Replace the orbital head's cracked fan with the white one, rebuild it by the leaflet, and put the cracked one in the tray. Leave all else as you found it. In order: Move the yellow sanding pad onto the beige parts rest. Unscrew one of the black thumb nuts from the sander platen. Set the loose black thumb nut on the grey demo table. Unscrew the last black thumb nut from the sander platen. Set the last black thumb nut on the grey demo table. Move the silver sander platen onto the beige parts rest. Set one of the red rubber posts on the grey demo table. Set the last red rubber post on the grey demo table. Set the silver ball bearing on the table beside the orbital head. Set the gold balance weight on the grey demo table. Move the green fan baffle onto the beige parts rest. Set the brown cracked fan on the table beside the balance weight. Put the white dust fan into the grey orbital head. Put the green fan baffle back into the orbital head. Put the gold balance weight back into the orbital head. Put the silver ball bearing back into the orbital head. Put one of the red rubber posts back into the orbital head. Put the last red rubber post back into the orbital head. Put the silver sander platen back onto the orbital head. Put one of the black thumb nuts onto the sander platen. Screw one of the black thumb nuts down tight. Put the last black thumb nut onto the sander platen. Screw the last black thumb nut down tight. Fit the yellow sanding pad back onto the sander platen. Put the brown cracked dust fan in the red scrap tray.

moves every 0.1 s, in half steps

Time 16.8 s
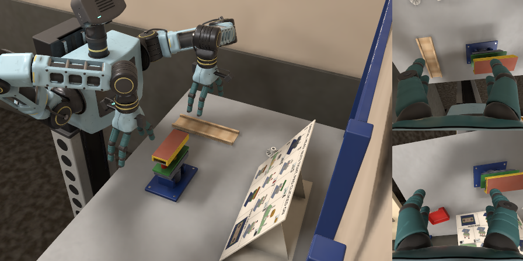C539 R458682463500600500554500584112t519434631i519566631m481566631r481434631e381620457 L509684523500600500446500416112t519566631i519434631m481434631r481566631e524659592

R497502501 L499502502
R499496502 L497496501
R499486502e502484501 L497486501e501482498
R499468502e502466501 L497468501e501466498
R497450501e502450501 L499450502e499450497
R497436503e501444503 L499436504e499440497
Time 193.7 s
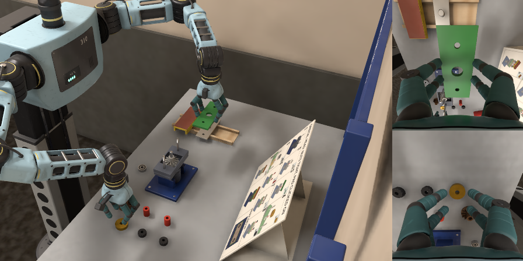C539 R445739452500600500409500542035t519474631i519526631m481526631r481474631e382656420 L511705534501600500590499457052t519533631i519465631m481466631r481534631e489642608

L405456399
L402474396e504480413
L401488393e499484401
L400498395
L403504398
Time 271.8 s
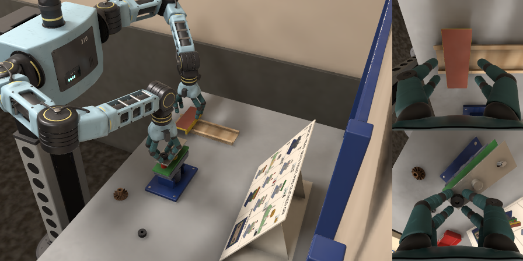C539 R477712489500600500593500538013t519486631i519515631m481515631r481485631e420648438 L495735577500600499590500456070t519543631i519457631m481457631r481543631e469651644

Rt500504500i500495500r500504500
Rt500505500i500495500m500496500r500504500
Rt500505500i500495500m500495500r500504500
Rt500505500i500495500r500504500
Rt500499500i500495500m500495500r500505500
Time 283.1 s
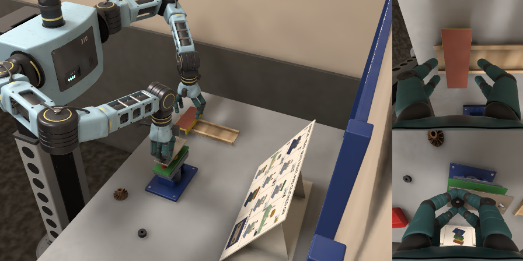C539 R476713489500600500533500594000t519494630i519505630m481506630r481495630e420648438 L495735577500600499590500456070t519543631i519457631m481457631r481543631e469651644

R498500499500556500500
hold
Rt500507498i500490496m500490496r500509496
hold
Rt500507497m500490495
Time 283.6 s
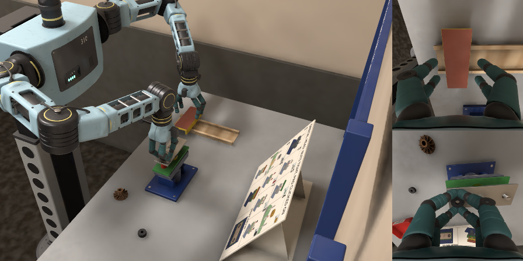C539 R477713489500600500548500588000t519494631i519505631m481506631r481495630e420648438 L495735577500600499590500456070t519543631i519457631m481457631r481543631e469651644

R496502499501476498500t500503499i500496498m500495498r500503499
R496502499501432498500t500499500i500502500m500501500r500498501
R496502499500390500500t500492500i500509500m500508500r500492500
R498502499500364500500r500492500
R497502501500354500500m500507500
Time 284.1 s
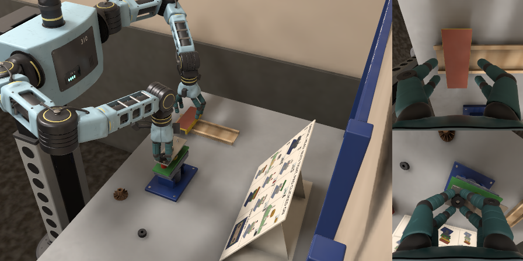C539 R477713489500600500491500600009t519487631i519513631m481512631r481488631e420648438 L495735577500600499590500456070t519543631i519457631m481457631r481543631e469651644

R497500501500352500500
R496500501500352500500e503494499
R496500499500352500500
R496502499500352500500
R498502499501352498500
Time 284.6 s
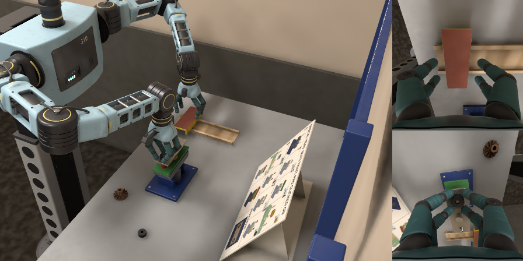C539 R476713489500600501410500543012t519486631i519515631m481515631r481486631e420648438 L495735577500600499590500456070t519543631i519457631m481457631r481543631e469651644

R498502499501352498500
R498502499501350498500
R496502499499350497500
R496502499499350497500
R496500499498352499500
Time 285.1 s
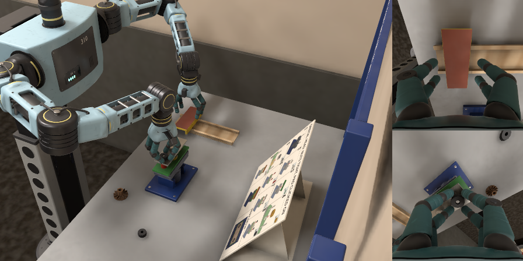C539 R476713489500600501417501444012t519486631i519515631m481515631r481485631e420648438 L495735577500600499590500456070t519543631i519457631m481457631r481543631e469651644

R496500499500352500500e502494501
R498500499500352500500
R498502499500352500500
R498502499501352498500
R496502499501352498500
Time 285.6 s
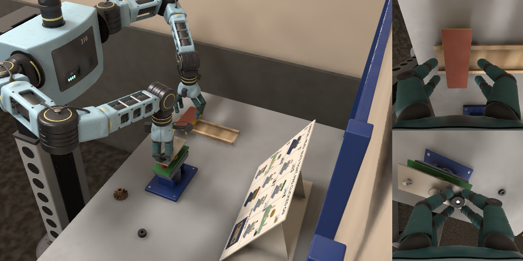C539 R477713489500600500506500400012t519486631i519515631m481515631r481485631e420648438 L495735577500600499590500456070t519543631i519457631m481457631r481543631e469651644

R496500499500350500500
R496500499500350500500
R498502499500350500500
R498502499500352500500e503496499
R498502499500352500500
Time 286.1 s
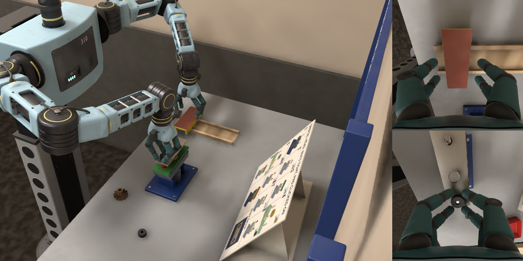C539 R476713489500600500589500455012t519486631i519515631m481515631r481485631e420648438 L495735577500600499590500456070t519543631i519457631m481457631r481543631e469651644

R496500499500352500500
R496500499500352500500
R496500499500352500500
R498502499500376500500
R498502499500420500500
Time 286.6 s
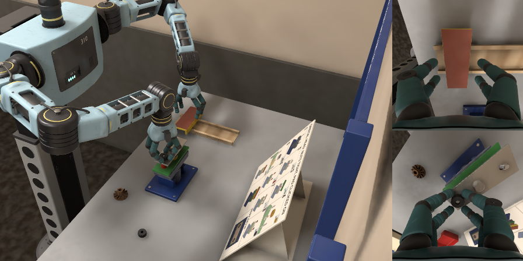C539 R476713489500600500588500548012t519486631i519515631m481515631r481485631e420648438 L495735577500600499590500456070t519543631i519457631m481457631r481543631e469651644

hold
hold
hold
hold
R496502499500506500500t500505500i500496500m500495500r500504500
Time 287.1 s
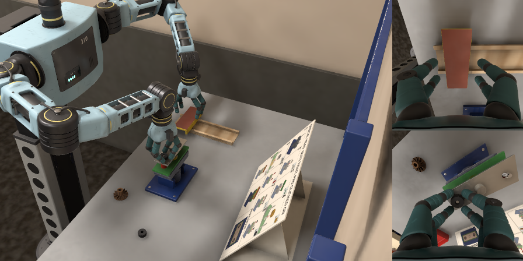C539 R476713489500600500582500557012t519486631i519515631m481515631r481485631e420648438 L495735577500600499590500456070t519543631i519457631m481457631r481543631e469651644

R496502499500512500500
R498502499500522500500i500496500r500504500
R498502499501534498500t500505500i500496500m500495500r500504500
R498500499501568498500t500505500i500496500m500495500r500504500e501494498
R496500499500602500500t500505500i500496500m500495500r500504500
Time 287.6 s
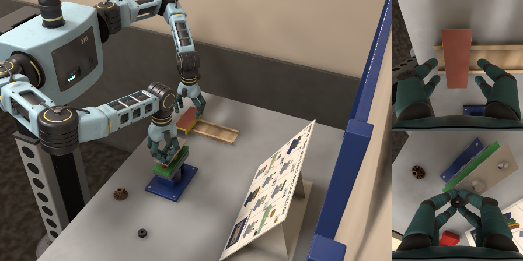C539 R477713489500600500594500534000t519494631i519509631m481508631r481491631e420648438 L495735577500600499590500456070t519543631i519457631m481457631r481543631e469651644

R496500499500628500500i500496500m500496500r500504500
R498502499500638500500t500501499i500499499m500498499r500501499
R498502499500644500500t500505497i500493497m500492496r500506497
R498502499500644500500t500509495i500487494m500486493r500512494
R496502499501646498500t500511494i500485492m500484491r500515492e501496498
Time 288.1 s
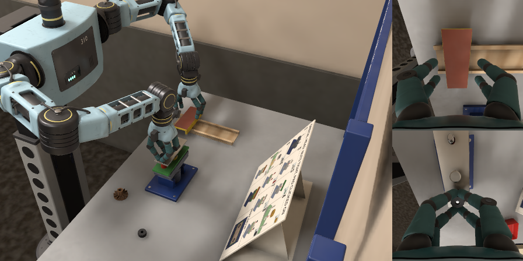C539 R477713489499600500581500442000t519495631i519506630m481506631r481494630e420648439 L495735577500600499590500456070t519543631i519457631m481457631r481543631e469651644

R496500499501644498500r500514493
R496500499501644498500m500485492
R498500499500644500500
R498500499500646500500
R497500501500646500500
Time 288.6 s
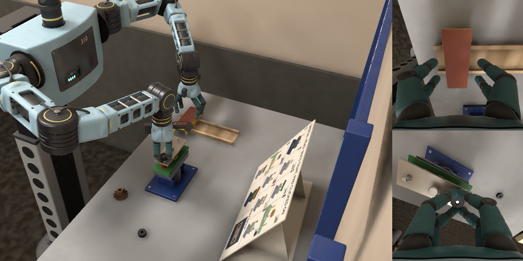C539 R476713489500600500494500400000t519495630i519506630m481506630r481494630e420648438 L495735577500600499590500456070t519543631i519457631m481457631r481543631e469651644

R497500501500646500500e501496498
R498500499500644500500
R498500499500644500500
R498500499500644500500
R498500499500646500500
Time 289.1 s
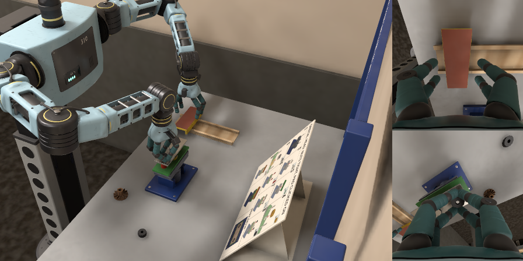C539 R476713489500600500412500452000t519495630i519506630m481506630r481494630e420648438 L495735577500600499590500456070t519543631i519457631m481457631r481543631e469651644

R498502499500646500500
R498502499500646500500e502494501
R498500499500644500500
R498500499500644500500
R498500499500644500500
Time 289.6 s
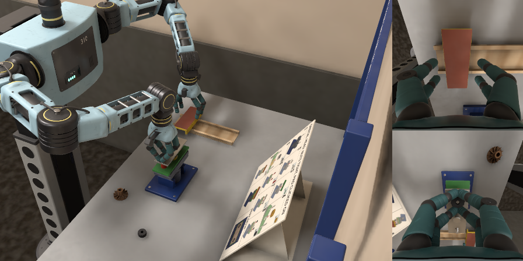C539 R477713489500600500413500549000t519495630i519506630m481506630r481494630e420648438 L495735577500600499590500456070t519543631i519457631m481457631r481543631e469651644

R498500499500646500500t499510496
R498500499500646500500
R498500499500646500500
R498502499500644500500
R498502499500644500500e502494501
